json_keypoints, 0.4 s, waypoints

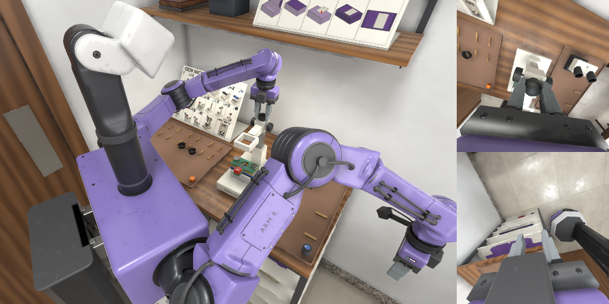R 530 -390 172, 0 0 -100, -98 -22 0, 36. L 589 223 282, 0 0 -100, 51 -86 0, 31. Base. Camera 6 -408 812, 43 64 -64, 83 -56 0
{"right": {"points": [530.3, -389.6, 291.9, 557.6, -383.7, 171.9, 503.2, -395.7, 171.9]}, "left": {"points": [588.6, 223.0, 401.6, 601.9, 201.3, 281.7, 576.3, 244.9, 281.6]}, "base": [0.0, 0.0, 0.000]}

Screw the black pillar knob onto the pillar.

{"right": {"points": [531.0, -389.4, 291.5, 558.1, -383.6, 171.5, 503.7, -395.6, 171.5]}, "left": {"points": [588.7, 223.5, 400.4, 579.3, 205.9, 280.2, 601.2, 241.4, 280.5]}}
